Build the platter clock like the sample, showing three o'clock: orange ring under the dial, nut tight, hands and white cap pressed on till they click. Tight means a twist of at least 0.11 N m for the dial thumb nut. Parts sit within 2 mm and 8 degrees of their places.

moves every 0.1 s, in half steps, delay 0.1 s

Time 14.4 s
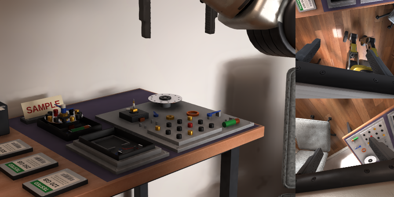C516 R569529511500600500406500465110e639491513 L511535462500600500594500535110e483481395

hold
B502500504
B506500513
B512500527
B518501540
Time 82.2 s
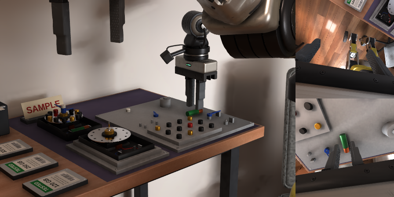C516 R527598555500600500439499579024e594523574 L476535433500600500557500582110e492482362

R499520499
R500516500
R500510500
hold
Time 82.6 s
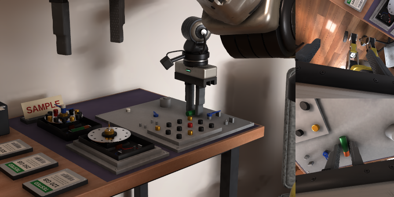C516 R527602555500600500438500579024e594525574 L476535433500600500557500582110e492482362

hold
R500500500500500500486
hold
hold
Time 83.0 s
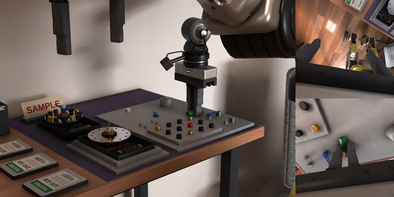C516 R527602555500600500438500579013e594525574 L476535433500600500557500582110e492482362

hold
R500498500500500500496
R500488500
R496478496
R481470469
R464468441
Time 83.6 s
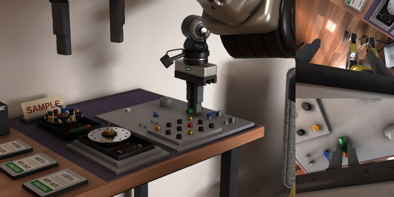C516 R527599554500600500439500579013e592524573 L477535433500600500557500582110e492482362

R451474420499498499500e428488491
R446482412e417490485
R446488409500498500500e414496478
R446492409e414500472
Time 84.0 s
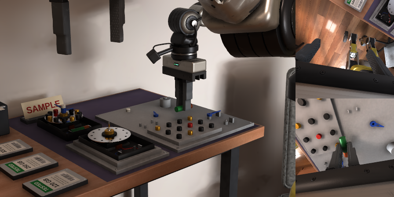C516 R518594539500600500438500578013e580522571 L476535433500600500557500582110e492481362

R446494409
R445494410499498501500
R445496410
R446498409
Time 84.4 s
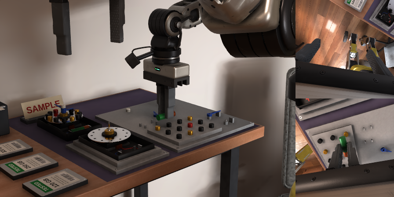C516 R506593519500600500437500578013e561522564 L476535433500600500557500582110e492481362

R446500409500498500500
R447502413
R454504423
R462506435
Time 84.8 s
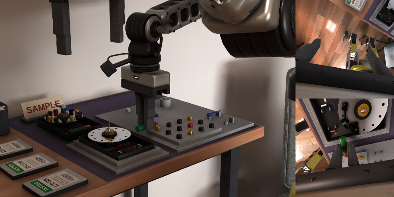C516 R494593500501600500436500577013e544524550 L476535433500600500557500582110e492481362

R470510451
R478514466
R490514482
R498514494
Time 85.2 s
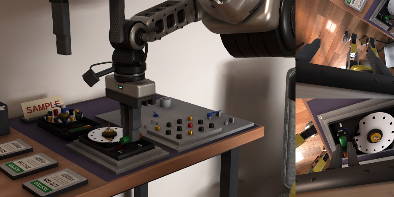C516 R487595488501600500436500577013e535527540 L476535433500600500557500582110e492481362

R499510501
R500506503
hold
hold
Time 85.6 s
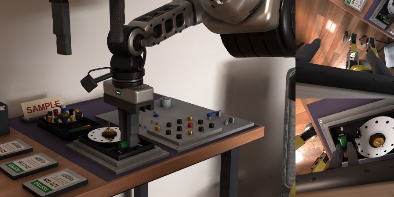C516 R487597488500600500436500577013e535528540 L476535433500600500557500582110e492481362

R500500500
hold
R500500500500498500500
R501506499
R501512499500496500500
R501514499
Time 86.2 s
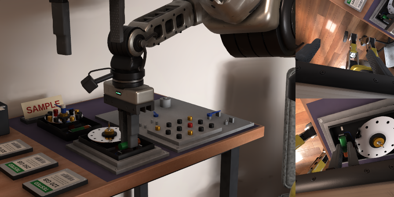C516 R487598488500600500435500576013e535528540 L476535433500600500557500582110e492481362

R500514500
R500512500
R500508500
R500504500
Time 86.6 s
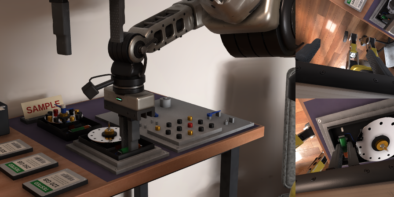C516 R487601488500600500434500575013e535530539 L476535433500600500557500582110e492481362

hold
hold
R500502500500500500510
R500502500500500500504
hold
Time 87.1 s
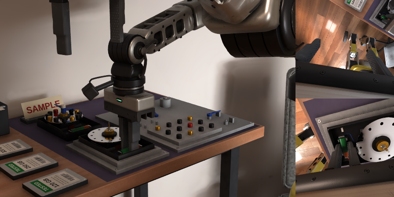C516 R487601488500600500434500575023e535530539 L476535433500600500557500582110e492481362

hold
hold
hold
hold
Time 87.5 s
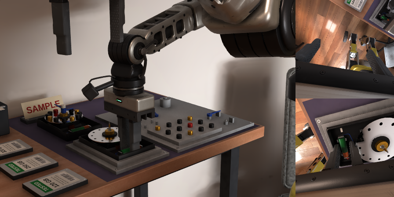C516 R487601488500600500434500575023e535530539 L476535433500600500557500582110e492481362

hold
hold
hold
R500486500
R503468503
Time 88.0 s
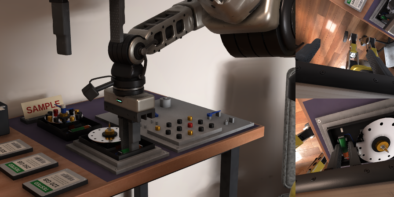C516 R487601488500600500434500575017e535530539 L476535433500600500557500582110e492481362

R516446518
R533436537500500500505
R550448554e547460562
R564468566
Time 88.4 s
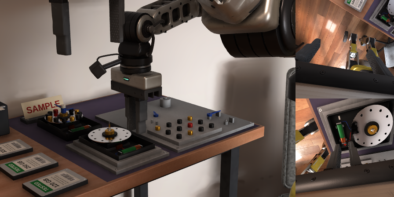C516 R492589493500600500434500575022e539524545 L476535433500600500557500582110e492481362

R569484575
R570494577
R569502575
R568512574
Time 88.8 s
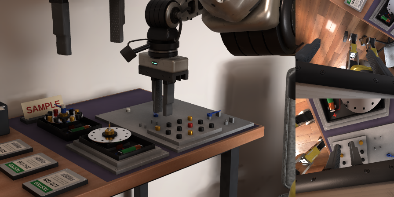C516 R509586511500600500434500575022e558520563 L476535433500600500557500582110e491481362

R565522571
R559530560
R540536542
R522534525
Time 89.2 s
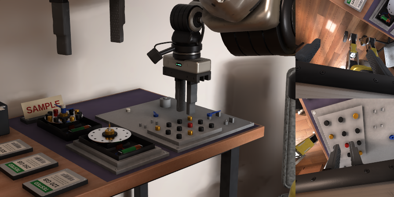C516 R521592524500600500434500575022e574522570 L477535433500600500557500582110e491481362

R509526510
R503514503
R500508500
R500506500
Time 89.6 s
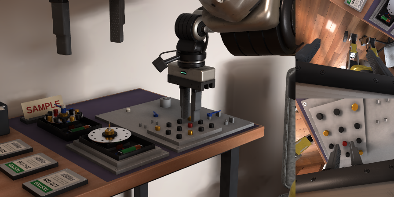C516 R522596525500600500434500575022e576524570 L476535433500600500557500582110e491481362

hold
hold
hold
R500506500500502500500
R500514500
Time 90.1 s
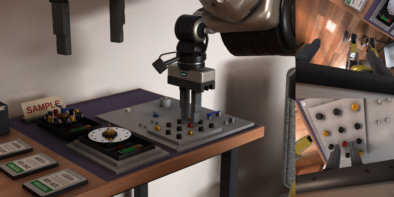C516 R522597525500600500434500575022e576525570 L476535433500600500557500582110e491481362

R500516500
R500514500e497500500
R500510500
hold
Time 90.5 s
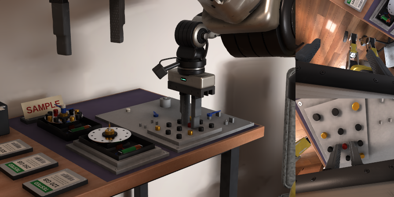C516 R522600526500600500435500576022e575526570 L476535433500600500557500582110e492481362

hold
R500502500500500500487
hold
hold
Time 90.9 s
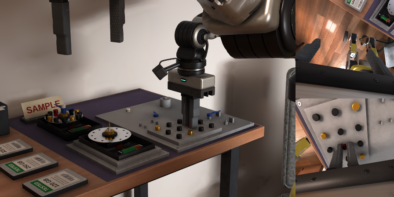C516 R522600525500600500435500576011e575526570 L476535433500600500557500582110e492482362

hold
R500496500500500500497
R500484500
R482472495
R451462484
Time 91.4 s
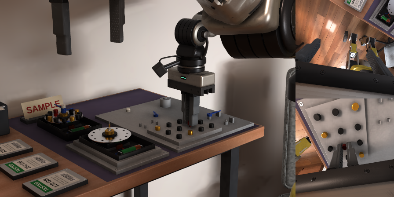C516 R522598525500600500435500576011e575525570 L476535433500600500557500582110e492482362

R422460475
R407470470
R400480468
R397486468
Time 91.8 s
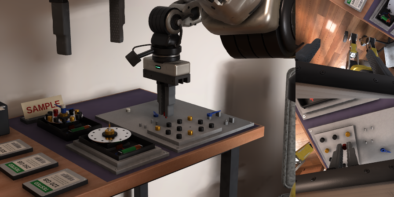C516 R505591520501600500435500576011e563522565 L476535433500600500557500582110e492482362

R397490468
R398494470
R407498470
R418502474
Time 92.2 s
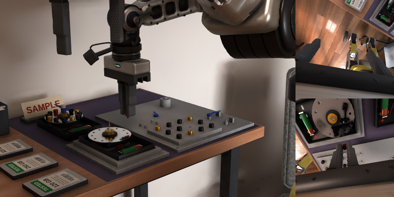C516 R483589513501600500435501576011e545523552 L476535433500600500557500582110e492482362

R435506480
R451512487
R471516494
R487516498
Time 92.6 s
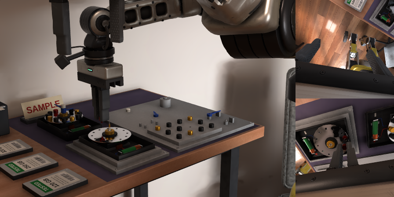C516 R470591509501600500435501576011e535525540 L476535433500600500557500582110e492482362

R497512500
R501508501
R501506501
hold
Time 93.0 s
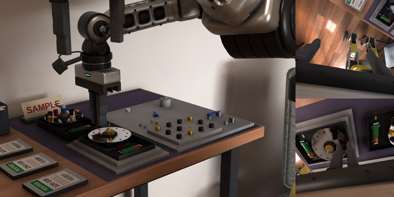C516 R469593509500600500435500576011e534527538 L476535433500600500557500582110e492482362

R500500500
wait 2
R500502500
R500506500
R500510500
R500508500
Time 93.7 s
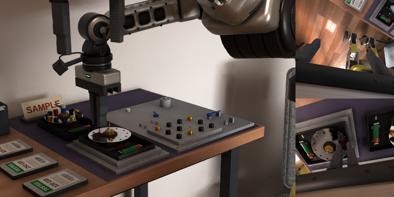C516 R469594509500600500435500576011e534527538 L476535433500600500557500582110e492482362

hold
R500502500
hold
hold
R500502500
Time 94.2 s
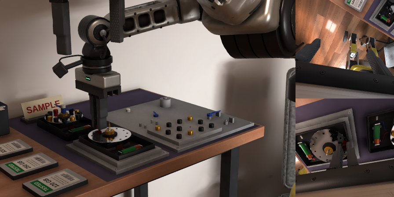C516 R469595509500600500435500576011e534528538 L476535433500600500557500582110e492482362

R501506501
R503506500
R501502499500500500506
R500500500
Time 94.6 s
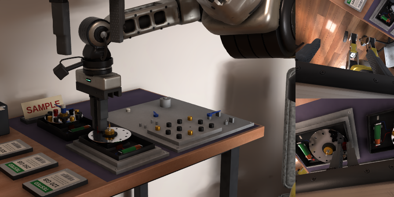C516 R470596509500600500435500576011e534528538 L476535433500600500557500582110e492482362

hold
hold
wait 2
R500492500
R504482502
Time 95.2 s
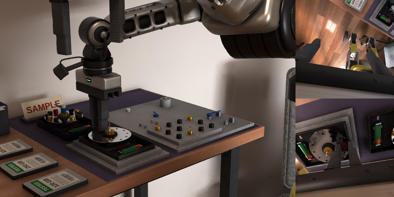C516 R470595509500600500435500576017e534528538 L476535433500600500557500582110e492482362

R533476511
R565476522500500500505
R587484532
R597496534e569480575
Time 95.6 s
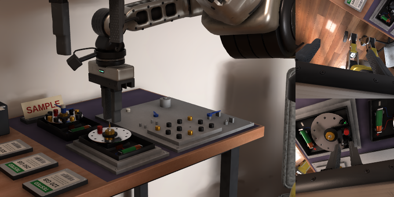C516 R479591512500600500435500576022e539525545 L476535433500600500557500582110e492482362

R597508534
R590514530
R568520523
R544522514
